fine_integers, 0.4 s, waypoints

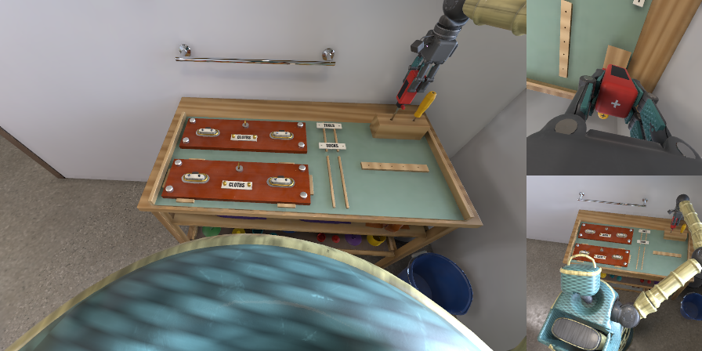R 914 -327 241, -1 0 -100, 99 16 -1, 42. Base. Camera 121 15 699, 55 13 -82, 22 -97 0
91373,-32727,24080,-20281,-23912,164,4163,0,0,0

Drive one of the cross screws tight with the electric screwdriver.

89837,-30021,30648,-20988,-23302,119,3160,-5,1,-4
